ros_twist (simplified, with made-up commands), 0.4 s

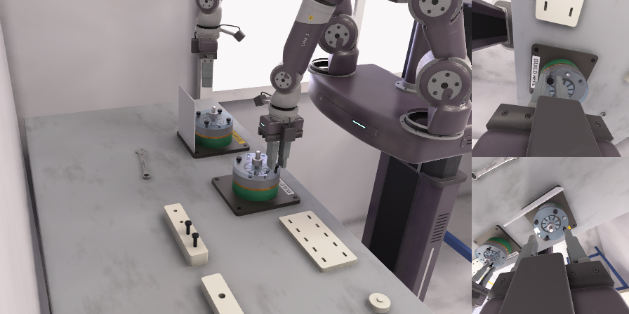R 348 -379 1053, 0 0 -100, -33 -94 0, 56. L 294 -35 951, 1 -1 -100, 100 -1 1, 20. Base. Camera 844 872 1527, -38 -79 -47, -91 41 6

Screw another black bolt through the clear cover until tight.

right_twist: {linear: {x: 0.000, y: 0.000, z: 0.000}, angular: {x: 0.00, y: 0.00, z: 0.00}}
right_gripper: {position: 0.056}
left_twist: {linear: {x: 0.001, y: -0.001, z: 0.001}, angular: {x: 0.00, y: 0.00, z: 0.01}}
left_gripper: {position: 0.000}
cmd_vel: {linear: {x: 0.000, y: 0.000}, angular: {z: 0.000}}
